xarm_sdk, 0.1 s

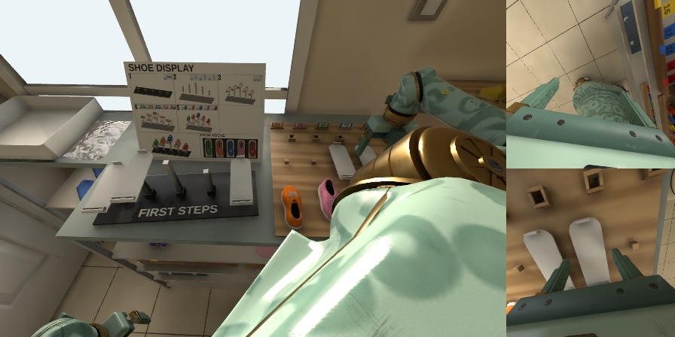R 135 -636 880, 0 -1 -100, -78 -63 0, 76. L 376 166 661, 0 0 -100, 0 -100 0, 110. Base. Head -50 49. Camera 146 -60 1298, 42 -50 -76, -76 -65 0
right.set_servo_cartesian([134.9, -636.4, 879.7, 180.0, -0.5, -50.9])
right.set_gripper_position(588)
left.set_servo_cartesian([376.3, 166.4, 660.5, -180.0, 0.0, 0.0])
left.set_gripper_position(850)
base.move(0.0, 0.0, 0.0)
head.move(-49.6, 49.1)

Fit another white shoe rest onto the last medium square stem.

right.set_servo_cartesian([135.1, -636.6, 874.3, 179.9, -0.5, -50.9])
left.set_servo_cartesian([376.4, 166.4, 660.4, -180.0, 0.0, 0.0])
